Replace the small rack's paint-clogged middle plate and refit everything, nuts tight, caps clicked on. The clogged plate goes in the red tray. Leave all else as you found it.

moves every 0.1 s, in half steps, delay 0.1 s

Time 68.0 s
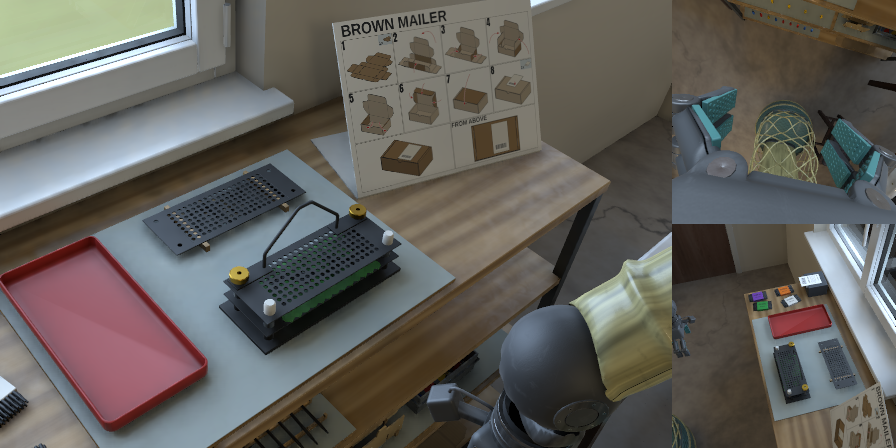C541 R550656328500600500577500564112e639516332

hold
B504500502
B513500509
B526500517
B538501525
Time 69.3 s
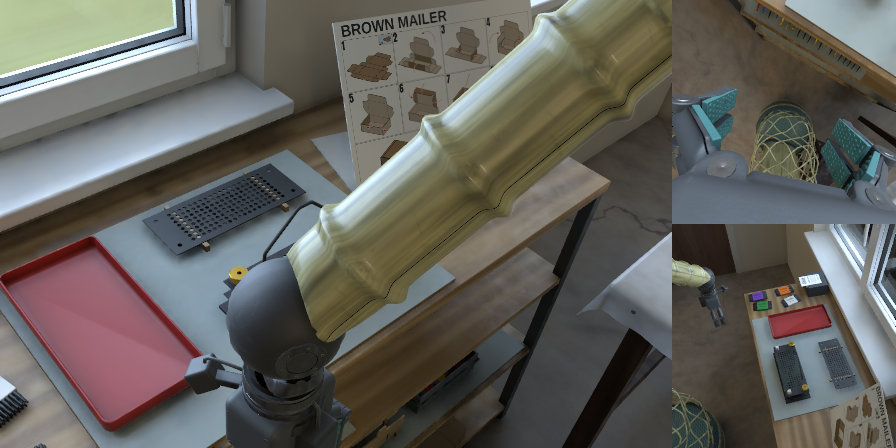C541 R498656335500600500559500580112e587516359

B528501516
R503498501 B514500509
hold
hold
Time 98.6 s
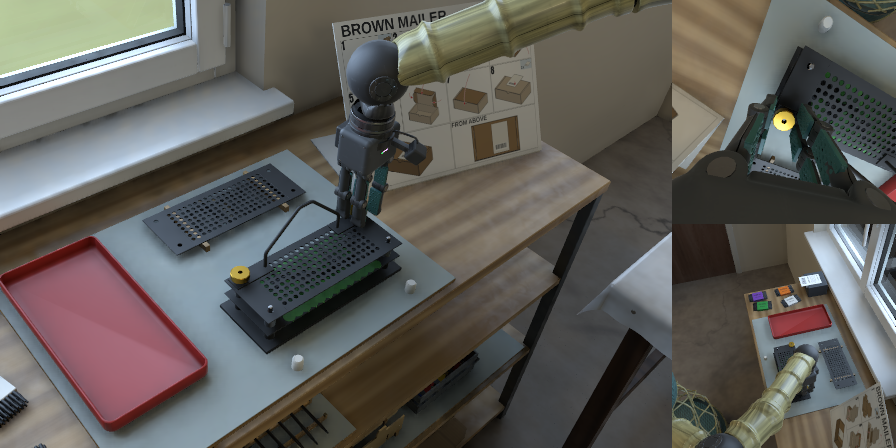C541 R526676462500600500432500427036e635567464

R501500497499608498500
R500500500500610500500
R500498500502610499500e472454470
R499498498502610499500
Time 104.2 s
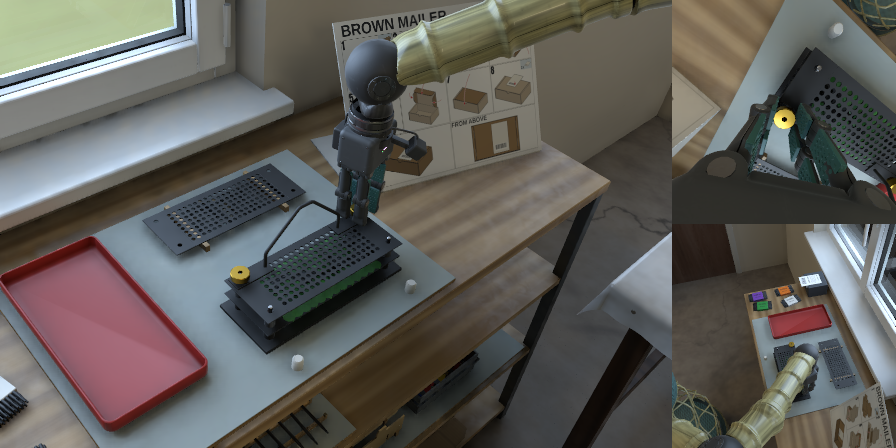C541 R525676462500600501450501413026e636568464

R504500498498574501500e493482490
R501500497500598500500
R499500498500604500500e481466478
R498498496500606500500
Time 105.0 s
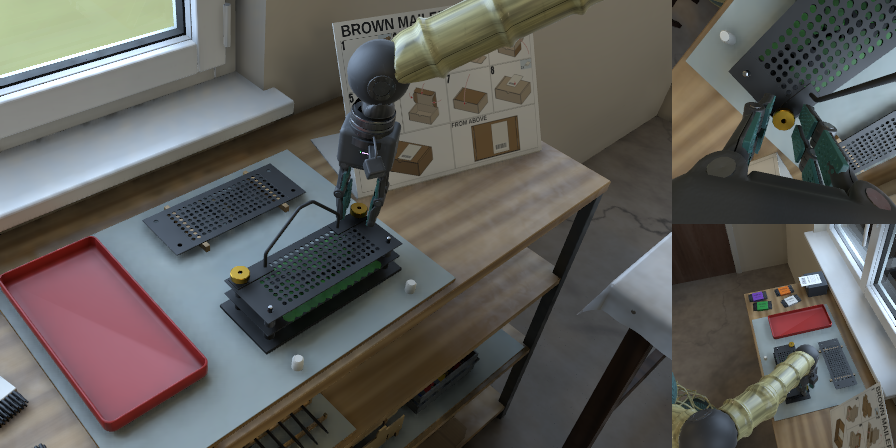C541 R526676462499600500406500533035e629555456

R499500498501610497500e459452458
R499500498500610500500
R502498499500610500500
R500496500500610500500
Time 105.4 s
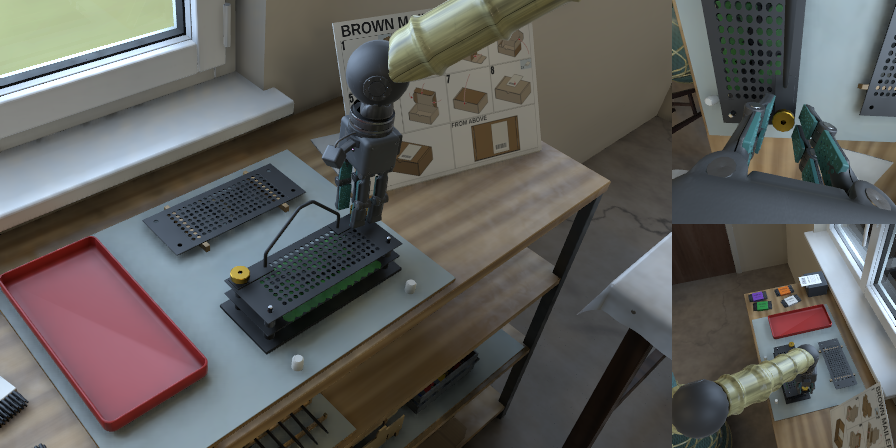C541 R526676462500600500462500592035e621545447

R499498498502608499500e446454443
R499500498502608499500
R499500498500608500500
R499498498500610500500
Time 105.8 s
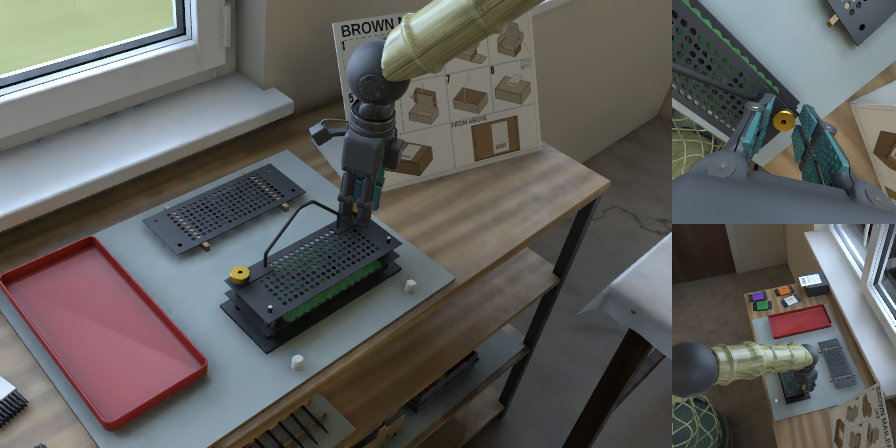C541 R526676462500600500542500591035e609534434

R500498500500610500500e440472439
R500498500500608500500
R500500500500608500500
R499500498500610500500
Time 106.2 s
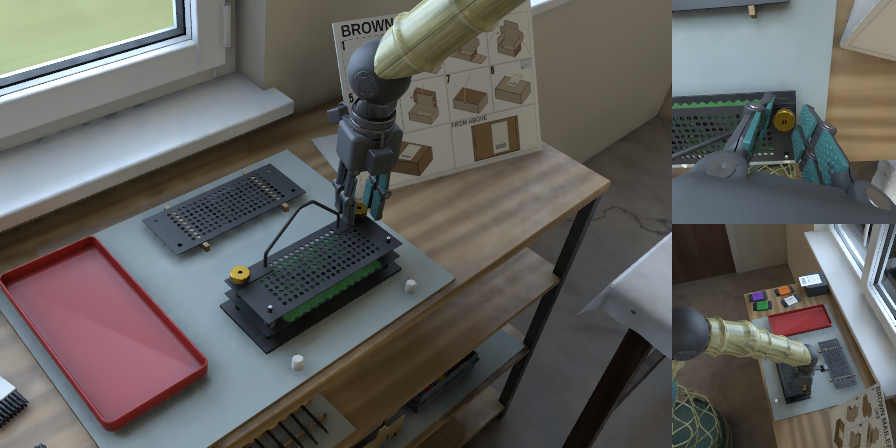C541 R526676462500600500596500529035e595527420

R498498496499610498500e437492439
R499498498499608498500
R501500502500608500500
R500500500500584500500
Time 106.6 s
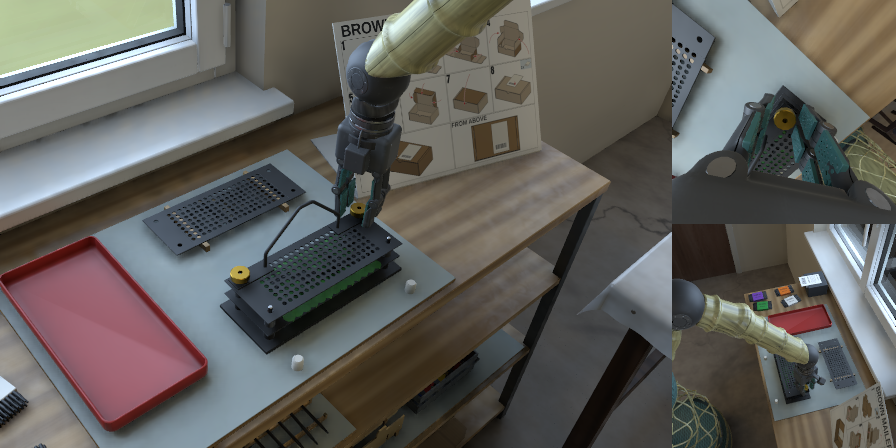C541 R526676462500600500586500449035e581525406

R499500498500540500500
hold
hold
hold
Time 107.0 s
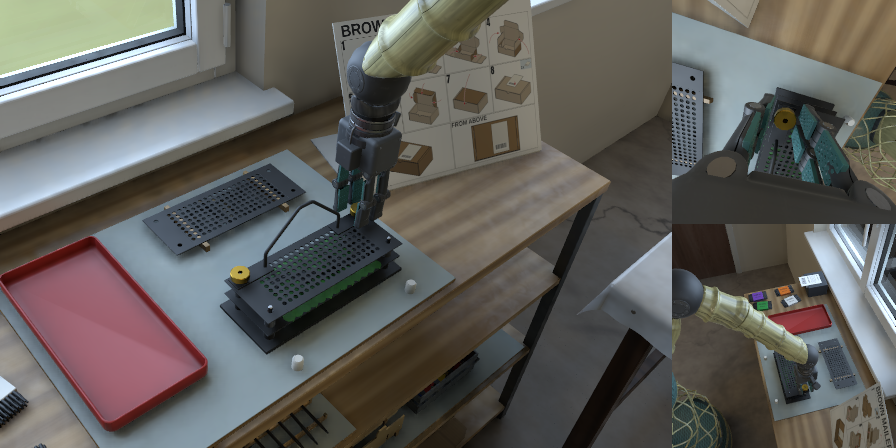C541 R526676462500600500568500427035e574526400

R499498498500456500479
R502498499500412500500
R503500501500396500500e566500562
R501500502501396502500
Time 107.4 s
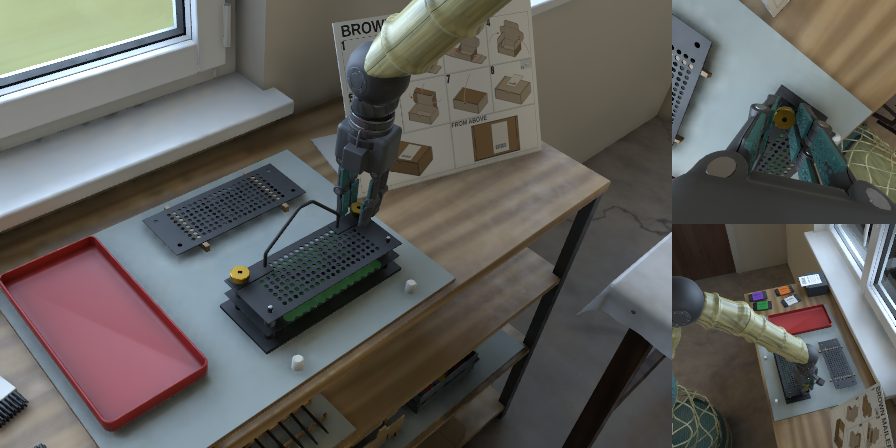C541 R526676461500600500592500461026e579525405

R499500503501396502500
R499500503500396500500
R499500503500396500500e566518567
R499500503501396502500
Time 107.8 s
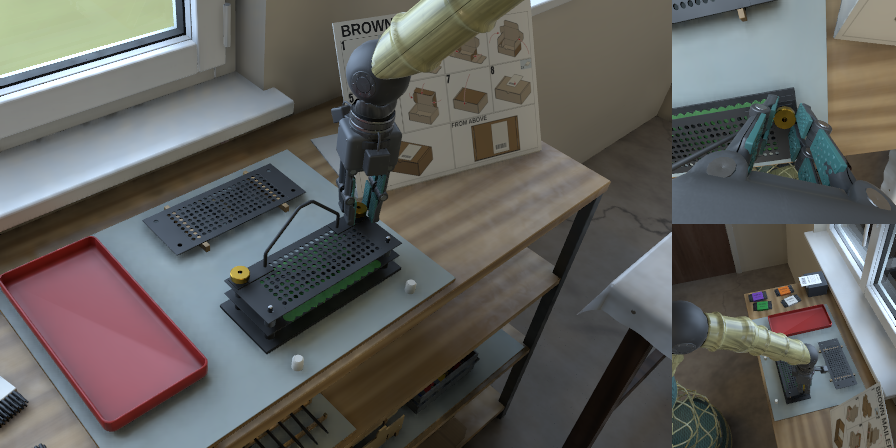C541 R526676461501600500593499538026e593527418

R499500503499396503500
R496500502498396501500
R496500502498396501500
R496500500499396503500e563544566
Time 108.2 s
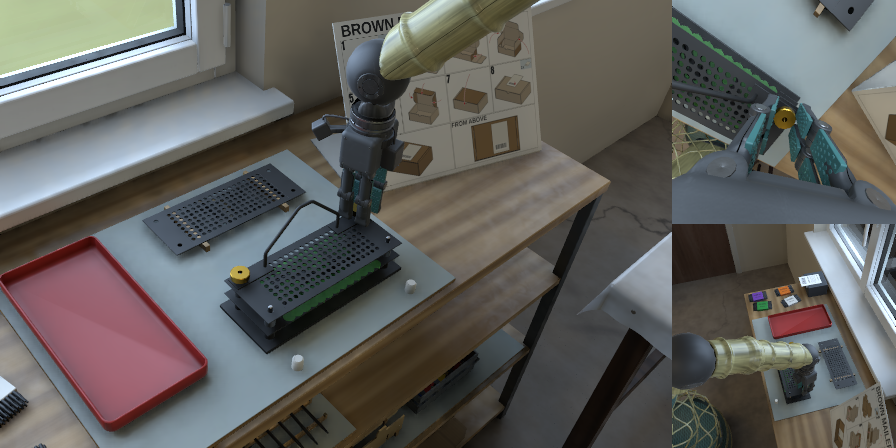C541 R526676462501600500539499592026e606532431

R496502500499394503500
R497502499499394503500
R496502497498396501500
R496502497498396501500e548556556
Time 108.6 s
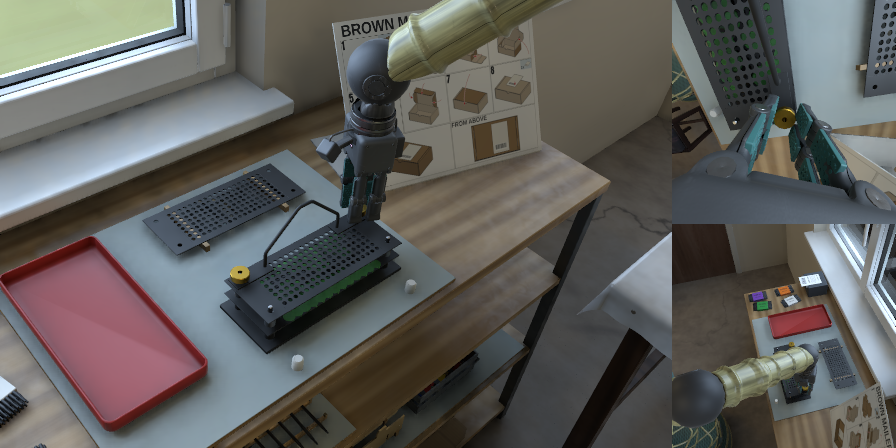C541 R526676462501600501462499592026e618541443

R496500497498396501500
R496500497496396502500
R497500495496396502500e537554543
R497498495497396499500
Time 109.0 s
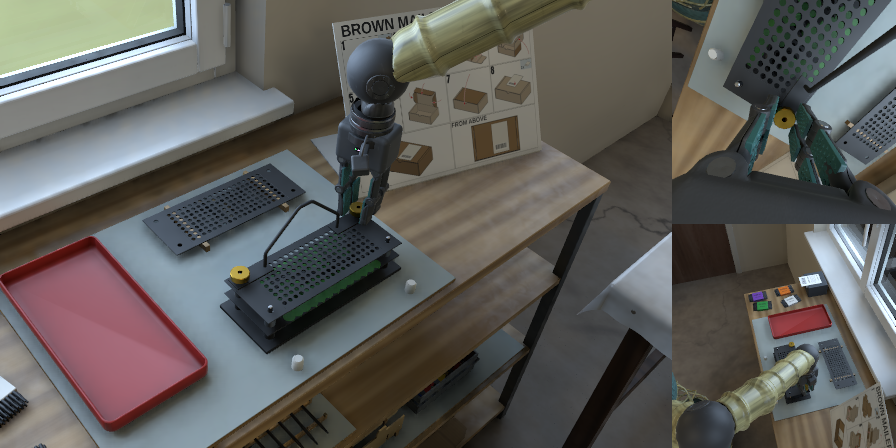C541 R526676462500600501408500539026e627551453

R499498494497394499500e528550535
R499498494497394499500
R500498496497396499500
R500498496498396501500e520542523
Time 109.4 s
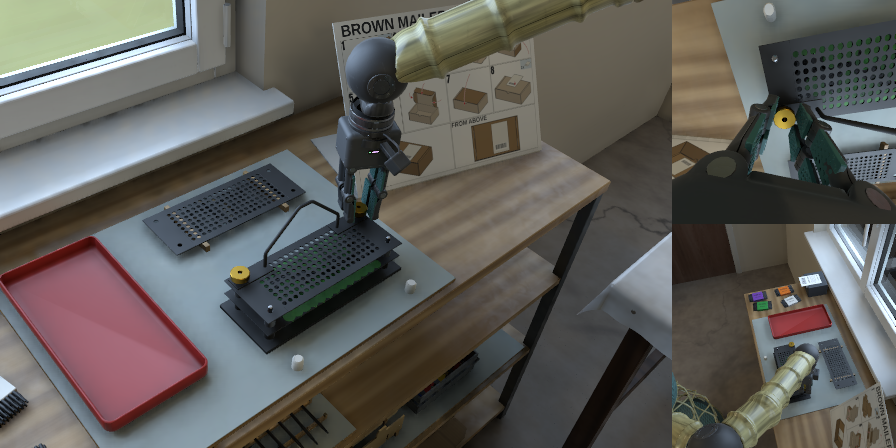C541 R526675462500600501408500462026e633561461

R500496496500396500500
R501498497500404500500e515536519
R501498497499440498500
R501500497499478498500
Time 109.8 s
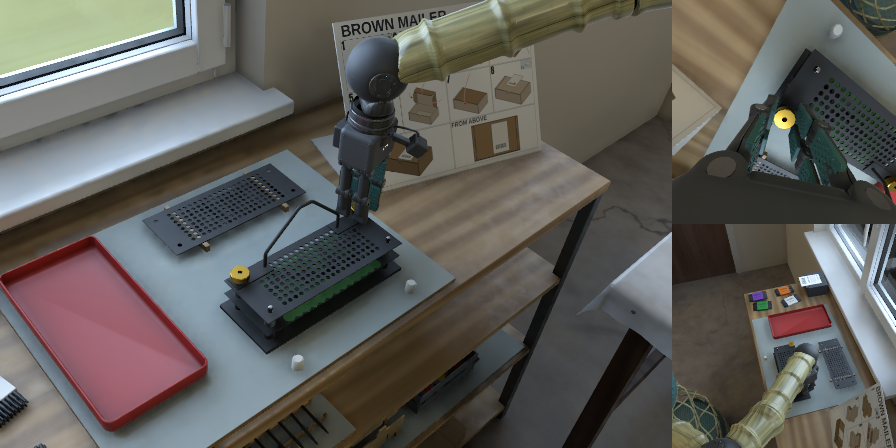C541 R525675462500600501456500410026e637569465

hold
R501498497500500500500
R501496497
R501482497
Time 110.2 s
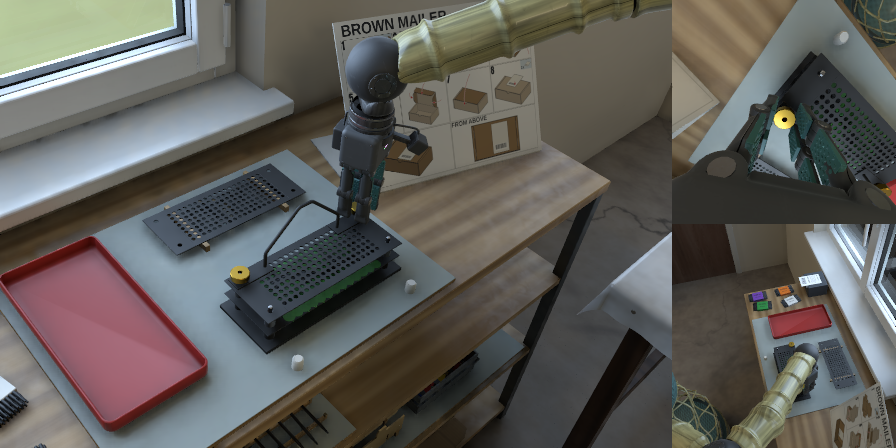C541 R525675462500600500460500408026e637570465

R500468500499504498500
R498472517500518500500
R492490536500536500500
R490512553500554500500e484500500
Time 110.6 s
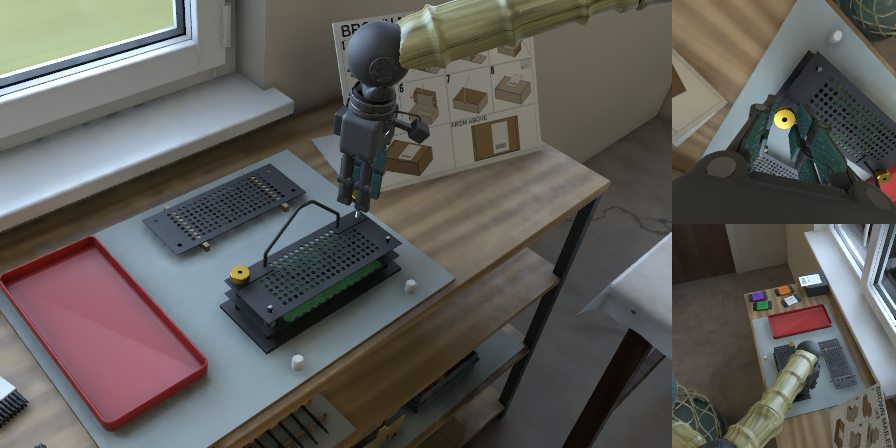C541 R525670465500600500451500413026e638569465

R489530563502566499500e476504502
R489548556502572499500e468506504
R491562541502572499500
R493560524503560501500
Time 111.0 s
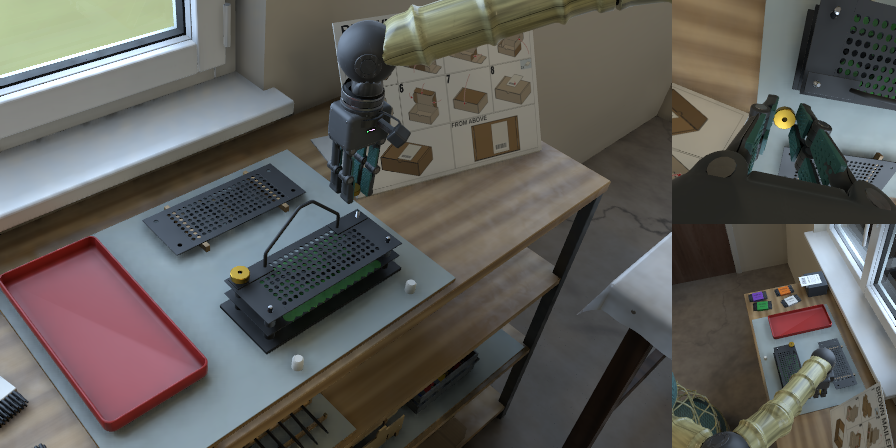C541 R523678477501600499415500447026e633569465

R499552510501544502500
R501540502501524502500
R500532500
R499522498
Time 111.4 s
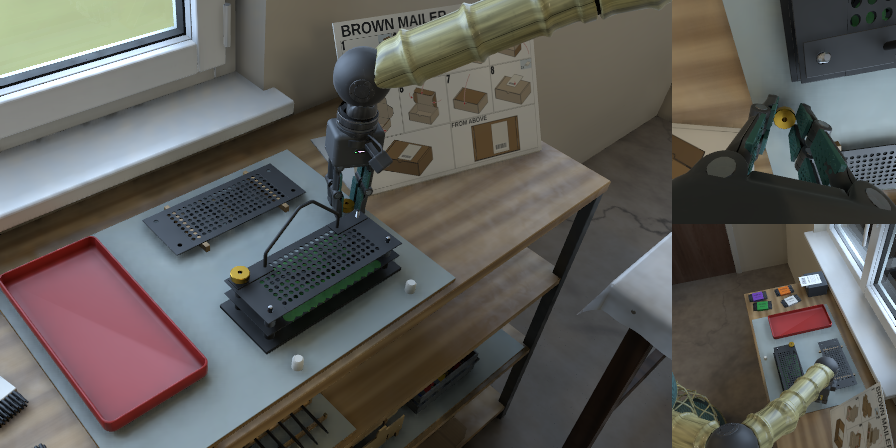C541 R523689479500600500404500472026e626570465

R499512498
hold
hold
R502500499500500500514
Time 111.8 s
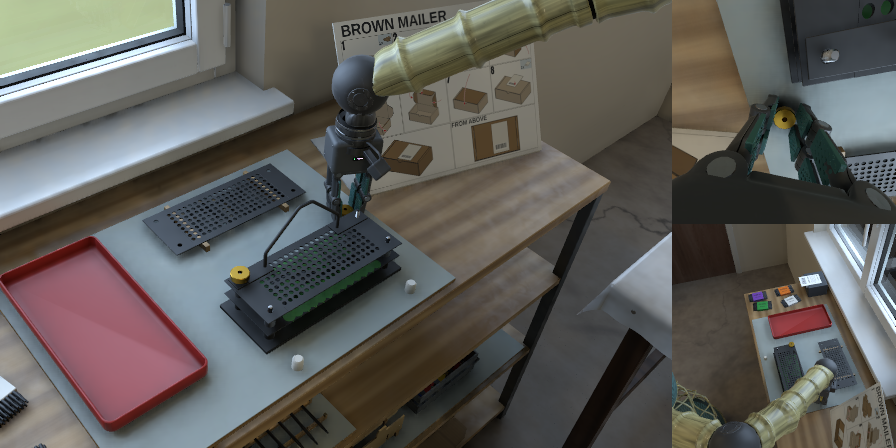C541 R522692479500600500404500472026e625571466

hold
hold
hold
hold
hold
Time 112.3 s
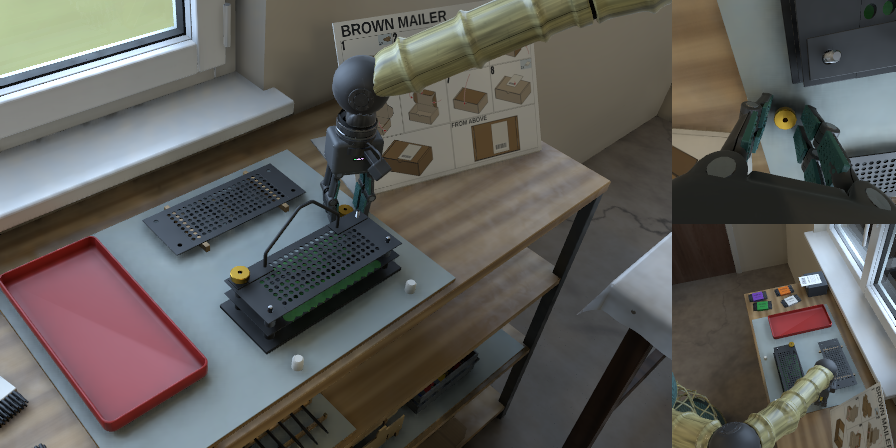C541 R523692479500600500404500472040e625571466

R499484498500500500496e506500499
R499470498500506500500e511492496
R499460498500526500500e508478489
R498454496500552500500e499466482
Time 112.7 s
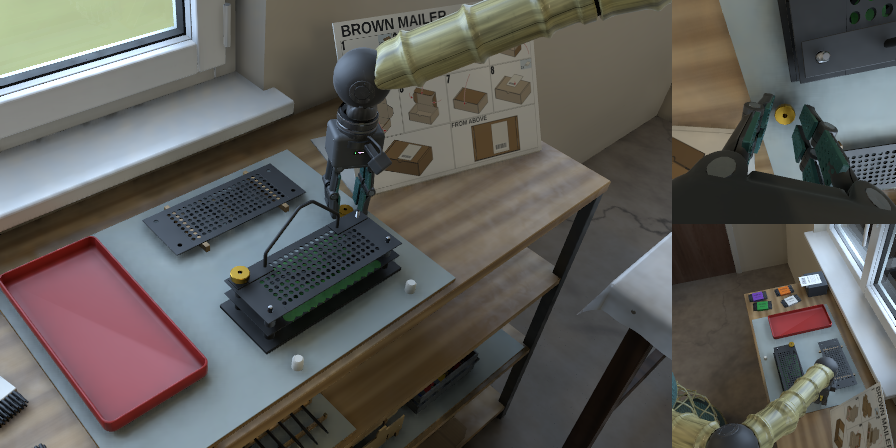C541 R523688479500600500403500476036e627571465

R495440491500580500500e495450471
R491426484500600500500e489434458
R485420476501606497500e479424450
R479420470501608497500
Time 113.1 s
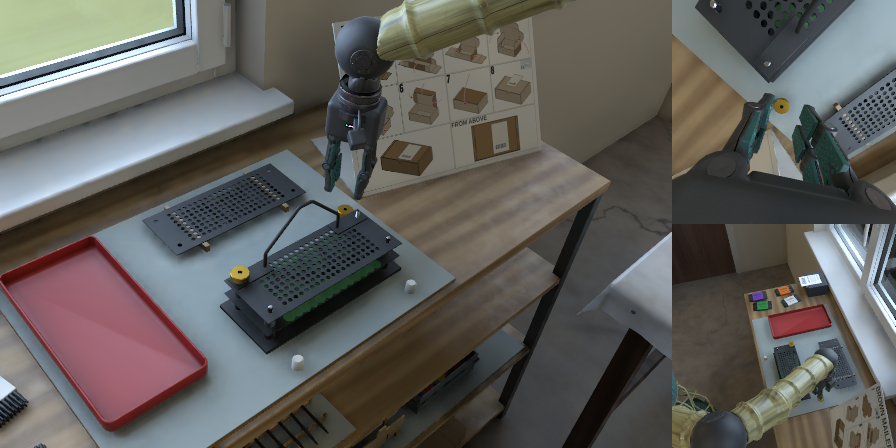C541 R521674477499600500408499539036e626560459

R475424461499610498500
R470430453500610500500
R463438445500610500500e446422418
R460446440500610500500e442430413
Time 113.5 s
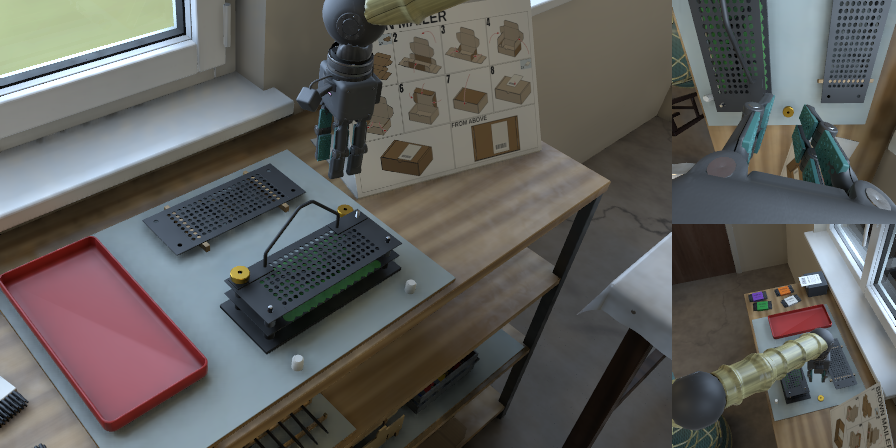C541 R515658468500600500466500594036e618542444

R456458435499610498500e432434405
R454466432499610498500e424440398
R452476428500610500500
R451484427500610500500
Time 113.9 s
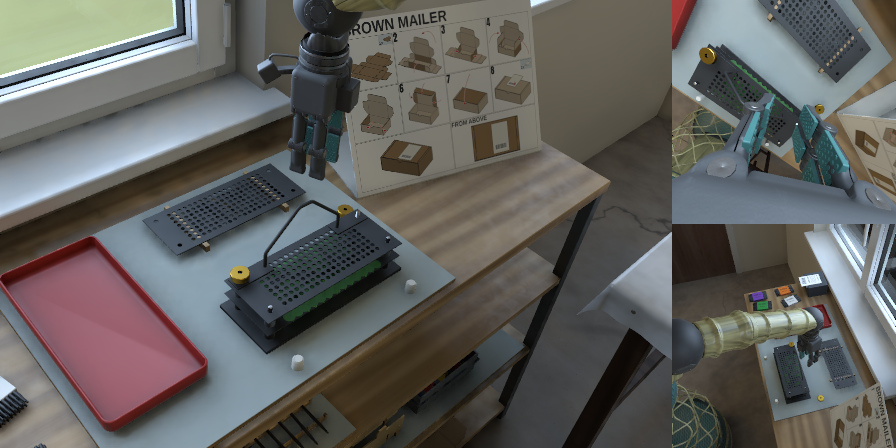C541 R506649454500600500548500588036e604527423

R451496427500610500500
R449504427500610500500
R452516428498610501500e412492388
R453526430498610501500e413504395
